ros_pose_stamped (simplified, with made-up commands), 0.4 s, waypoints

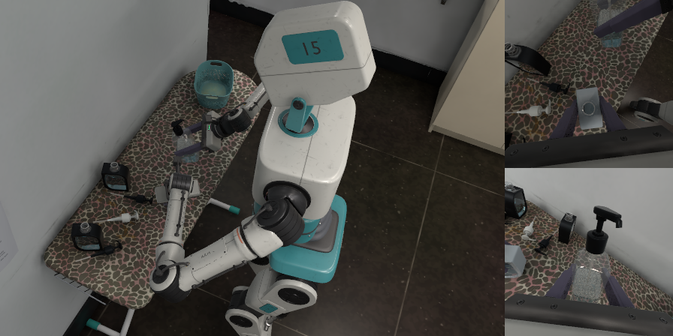R 453 -200 823, 75 8 -65, 28 -94 21, 61. L 405 -8 773, 22 -37 -90, -85 -52 1, 48. Base. Camera 48 920 2207, 8 -62 -78, -96 -25 10
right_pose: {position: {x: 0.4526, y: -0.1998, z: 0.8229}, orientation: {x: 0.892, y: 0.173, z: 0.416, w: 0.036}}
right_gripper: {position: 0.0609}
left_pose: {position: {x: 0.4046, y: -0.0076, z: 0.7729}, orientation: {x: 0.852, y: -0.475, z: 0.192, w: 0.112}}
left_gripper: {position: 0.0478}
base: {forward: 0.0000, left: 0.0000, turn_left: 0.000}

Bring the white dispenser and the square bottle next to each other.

right_pose: {position: {x: 0.4332, y: -0.1469, z: 0.8177}, orientation: {x: 0.850, y: 0.314, z: 0.422, w: -0.010}}
right_gripper: {position: 0.0533}
left_pose: {position: {x: 0.4046, y: -0.0075, z: 0.7729}, orientation: {x: 0.852, y: -0.474, z: 0.192, w: 0.112}}
left_gripper: {position: 0.0704}
